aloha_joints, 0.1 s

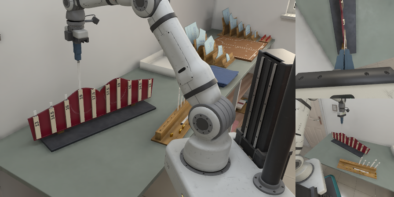R joints 54 35 69 0 75 -81, 431 -507 355, 1 -1 -100, -45 89 -1, 1. Torso joints 532. Base. Camera 461 682 768, -25 -85 -46, -97 26 4
[0.942, 0.603, 1.211, 0.006, 1.317, -1.414, 0.01, 0.532, 0.000, 0.000, 0.000]

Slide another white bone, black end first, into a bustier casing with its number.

[0.942, 0.635, 1.300, 0.008, 1.199, -1.416, 0.00, 0.532, 0.000, 0.000, 0.000]
